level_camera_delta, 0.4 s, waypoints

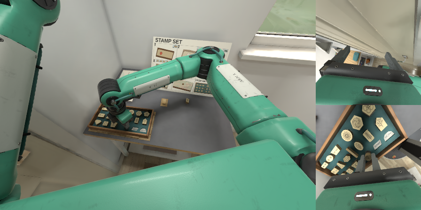R -154 473 254, 0 100 -1, 73 0 -68, 20. L -328 -237 40, -66 53 -54, 1 72 70, 110. Base. Head -12 52. Camera 530, 0 79 61, 100 0 0

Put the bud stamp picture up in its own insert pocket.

R499505499500500500494 L500500500 B500500500
